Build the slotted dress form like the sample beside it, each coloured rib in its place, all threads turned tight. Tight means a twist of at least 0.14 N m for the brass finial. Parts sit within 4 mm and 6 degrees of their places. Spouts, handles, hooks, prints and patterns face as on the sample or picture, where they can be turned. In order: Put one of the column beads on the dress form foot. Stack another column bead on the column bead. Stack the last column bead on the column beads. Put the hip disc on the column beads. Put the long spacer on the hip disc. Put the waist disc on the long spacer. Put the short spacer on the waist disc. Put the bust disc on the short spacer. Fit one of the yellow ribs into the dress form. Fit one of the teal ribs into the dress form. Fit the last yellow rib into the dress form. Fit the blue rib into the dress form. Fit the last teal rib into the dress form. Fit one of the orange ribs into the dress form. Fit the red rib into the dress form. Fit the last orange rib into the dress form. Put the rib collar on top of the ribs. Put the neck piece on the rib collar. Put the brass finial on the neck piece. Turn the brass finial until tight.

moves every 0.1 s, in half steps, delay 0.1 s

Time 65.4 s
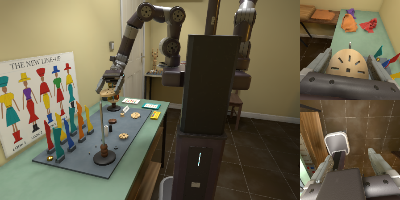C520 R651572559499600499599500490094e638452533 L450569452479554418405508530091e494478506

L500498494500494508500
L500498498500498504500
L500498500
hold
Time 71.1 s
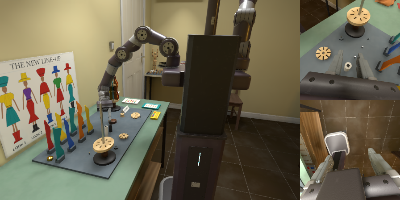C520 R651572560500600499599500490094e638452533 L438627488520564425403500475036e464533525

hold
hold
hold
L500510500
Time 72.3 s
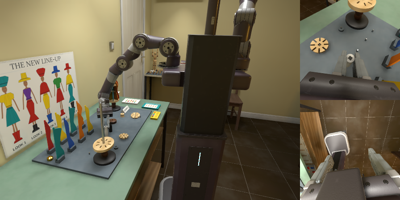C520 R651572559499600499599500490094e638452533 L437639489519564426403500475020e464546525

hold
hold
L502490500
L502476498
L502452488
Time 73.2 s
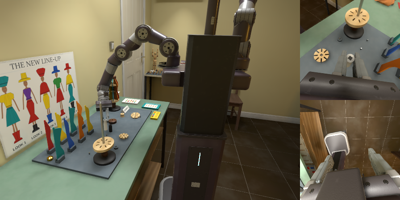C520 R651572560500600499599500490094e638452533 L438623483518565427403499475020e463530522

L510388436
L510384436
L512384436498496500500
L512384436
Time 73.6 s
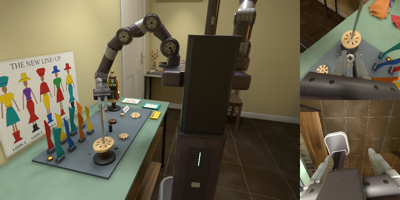C520 R651572559500600499599500490094e638452533 L440599469518566427403499475020e467508513

L512386436
L510386436498498498500
L510388438
L510400444
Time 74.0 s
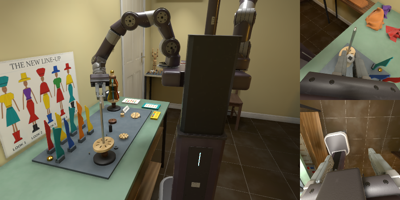C520 R651572559500600499599500490094e638452533 L442576456520566427404499474020e475489506

L508416454
L505442468
L503464482498498500500
L502482492
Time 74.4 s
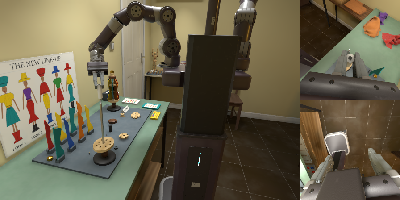C520 R651572559500600499599500490094e638452533 L444561447520565427404500473020e481478502

hold
hold
hold
L504498488
L509498474
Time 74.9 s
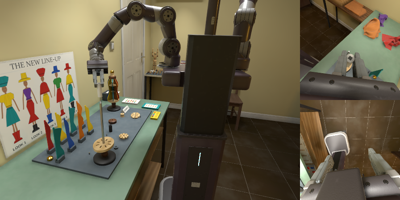C520 R651572559500600499599500490094e638452533 L444560447521565427404499472020e482477501

L514496456498500500500
L516496447
L511502458
L507506476
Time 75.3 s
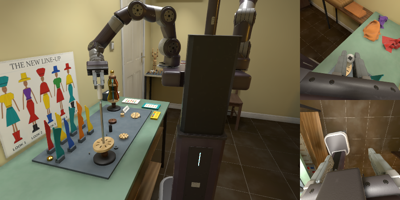C520 R651572559499600499599500490094e638452533 L446559439521564426404499472020e483477497

L504512492
L502516500
L502518502
L502522500
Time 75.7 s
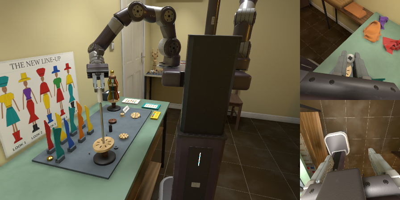C520 R651572559499600499599500490094e638452533 L447562435521564426404499472020e482479496

L502530500
L502538500
L502560500
L502580500
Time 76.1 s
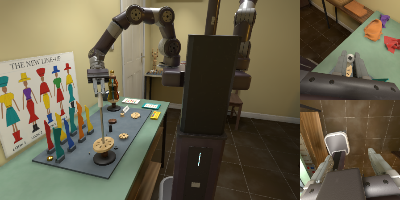C520 R651572559499600499599500490094e638452533 L447569435521564426404500472020e480483495

L502598500
L502606500500502502500
L502610500
L502608500
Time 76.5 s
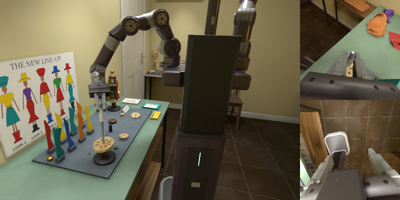C520 R651572559499600499599500490094e638452533 L447588435521564426404499472020e474497493

L502600500
L502586500
L502562500
L502540500
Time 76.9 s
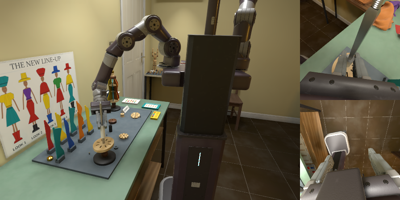C520 R651572559499600499599500490094e638452533 L447610435521564426404499473020e469515491

L502524500500500500500
L502516500500500500516
L502508500
hold
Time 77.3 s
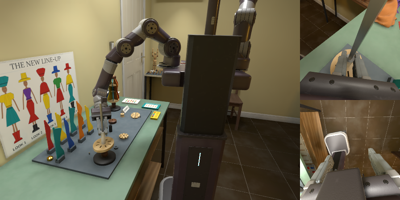C520 R651572559499600499599500490094e638452533 L447617435521564426404499473028e468521491

hold
hold
hold
L500486504
L500476510
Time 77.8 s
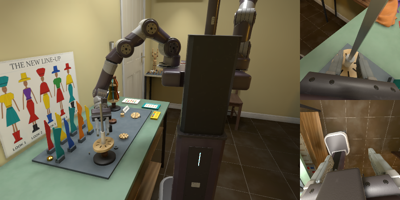C520 R651572559500600499599500490094e638452533 L447617435520564426404499473036e468522491

L499476524
L503484540502500500500
L514494559504502500500
L527506573506504502536e517488541
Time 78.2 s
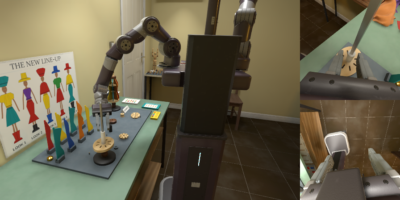C520 R651572559500600499599500490094e638452533 L447613442520565426404499473036e468517494

Re500500500 L543520586508504502500e518492547
L553530592508504500500
L555538592
L549544588
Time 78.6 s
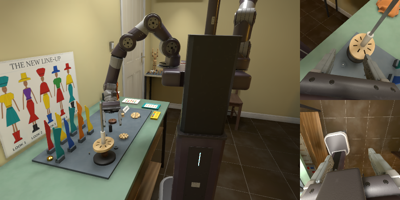C520 R651572559500600499599500490094e638452533 L455618460517568429403499477072e471515504

L543552580496498498500
L536558569494496498500
L526562559494496498500
L520560547496498498500
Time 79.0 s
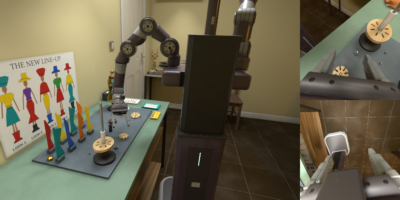C520 R651572559499600499599500490094e638452533 L463629476519565427403500475072e472524516

L515548531
L507534516
L504516506
hold
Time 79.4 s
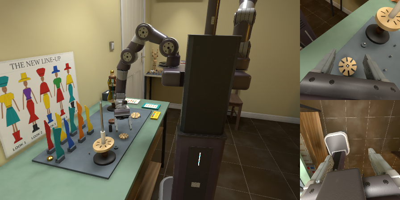C520 R651572560499600499599500490094e638452533 L465639482520564426403500475072e472535523

hold
hold
L500512500
L498526500
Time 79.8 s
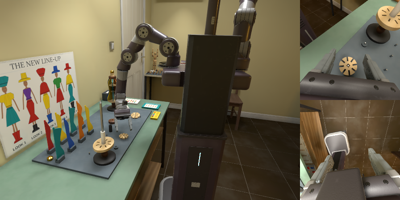C520 R651572559499600499599500490094e638452533 L465639482519564426403500475072e472535523

L498536498
L498542498
L500536500
L502524500
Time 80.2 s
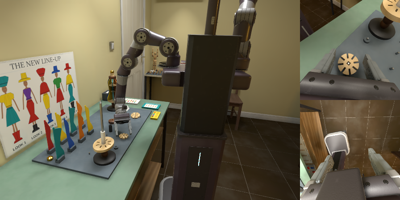C520 R651572559499600499599500490094e638452533 L465647482520564426403500474072e472543523

L502510500
L502502500500502502460
L500498500500500502460
L500498500500500500460
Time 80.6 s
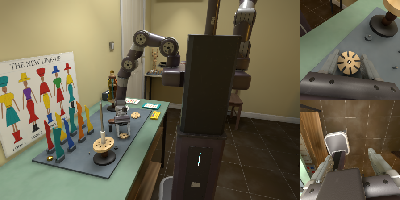C520 R651572559499600499599500490094e638452533 L465649482519564426403500475054e473547523

L500498500500500500490
L502500500500500500490
L502500498500500500490
hold
hold
L502498500
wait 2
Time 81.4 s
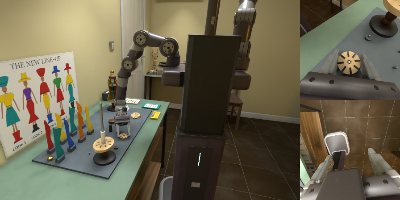C520 R651572559500600499599500490094e638452533 L465649482519564426403500475054e473547523

L500488500
L500472498
L496452490
L491436482
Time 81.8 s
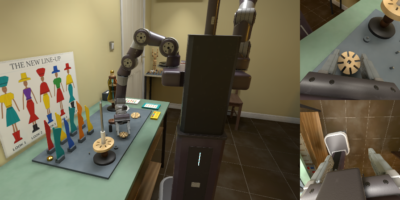C520 R651572559500600499599500490094e638452533 L465646482519564426403500475054e472544523

L481416467
L474402455
L470392447
L470388447498498500500
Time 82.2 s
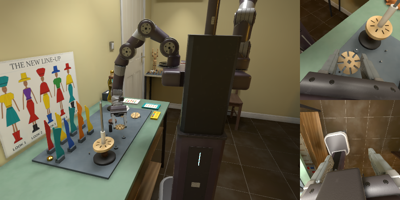C520 R651572559500600499599500490094e638452533 L460628475519565426403500475054e471527518

L468388447
L468388447498498498500
L468388445498498498500
L468388445
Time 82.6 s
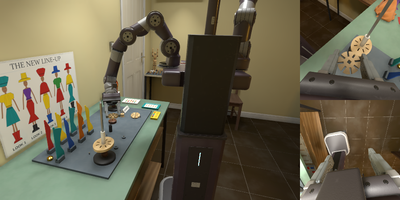C520 R651572559500600499599500490094e638452533 L453604463519565426403500474054e472507510

L470390447498498500500
L470392449
L474402453
L477420461
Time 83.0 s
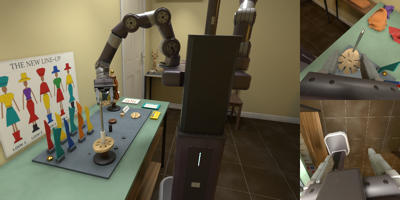C520 R651572559500600499599500490094e638452533 L447582452520565426404499474054e476491503

L485444473498498500500
L491466484
L496482492
hold
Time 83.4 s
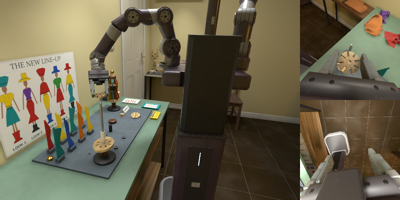C520 R651572559500600499599500490094e638452533 L444571447520564426404499473054e478484501

hold
hold
L502500494
L505500484
L509500468502500500500
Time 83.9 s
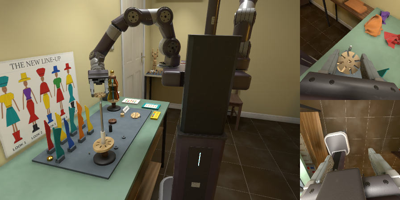C520 R651572559499600499599500490094e638452533 L444571446521564426404499473054e478484500

L514498454
L516498453
L514500456
L509504472
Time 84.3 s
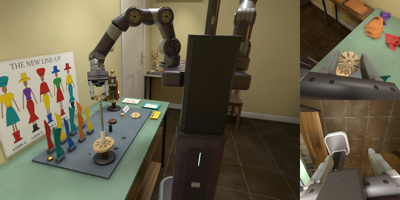C520 R651572559499600499599500490094e638452533 L447571437521565427404500473054e479484496

L504508486500500500500
L502512498
L502516500
L502520502
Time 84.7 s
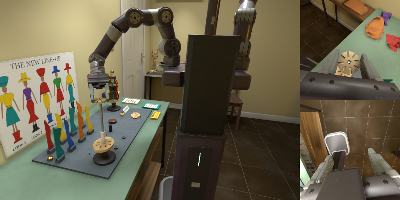C520 R651572559499600499599500490094e638452533 L447574434521565427404500473054e479486493

L502524502
L502536500
L502554500
L502578502
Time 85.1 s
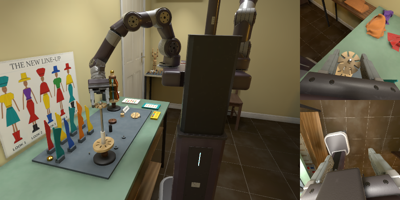C520 R651572559499600499599500490094e638452533 L447581434521565427404500473054e477490493

L502598502
L500604502
L502598502
L502576502
